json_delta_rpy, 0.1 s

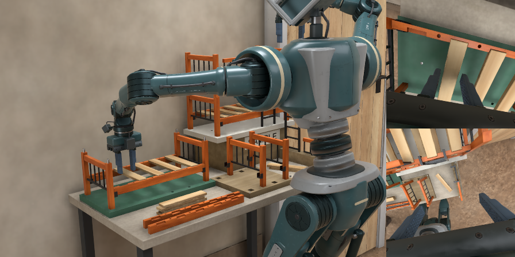R 389 -288 1281, -1 0 -100, 0 -100 0, 110. L 512 394 881, 0 0 -100, 2 -100 0, 40. Base. Camera -958 1200 1406, 78 -58 -23, -60 -80 -4

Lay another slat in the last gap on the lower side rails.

{"left": {"position": {"x": -3.4, "y": -0.4, "z": 6.2}, "rotation": {"roll": 0.0, "pitch": 0.0, "yaw": 3.5}}}
